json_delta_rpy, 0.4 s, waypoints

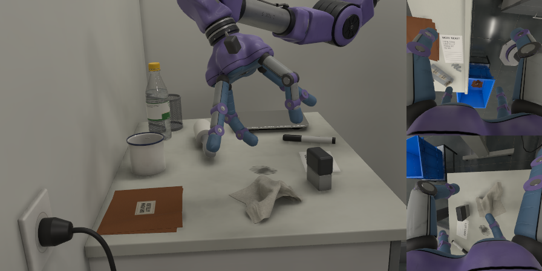R 728 -312 158, 0 53 -85, -11 -84 -53, 97, tips 0 -58 179, 144 0 160, 0 58 179, -139 0 164. L 737 258 187, 0 0 -100, 0 -100 0, 195, tips 0 110 179, 110 0 179, 0 -110 179, -110 0 179. Camera 1394 99 408, -72 -62 -32, -64 77 -6

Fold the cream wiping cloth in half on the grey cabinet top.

{"right": {"position": {"x": -1.8, "y": -4.1, "z": -18.0}, "rotation": {"roll": -5.1, "pitch": -1.5, "yaw": 4.7}, "thumb": {"thumb_x": 0.0, "thumb_y": 0.1, "thumb_z": 0.1}, "index": {"index_x": 2.8, "index_y": 0.0, "index_z": -2.8}, "middle": {"middle_x": 0.0, "middle_y": 0.2, "middle_z": 0.2}, "ring": {"ring_x": -3.4, "ring_y": 0.0, "ring_z": -3.3}}, "left": {"position": {"x": -0.1, "y": 0.0, "z": 0.0}}}
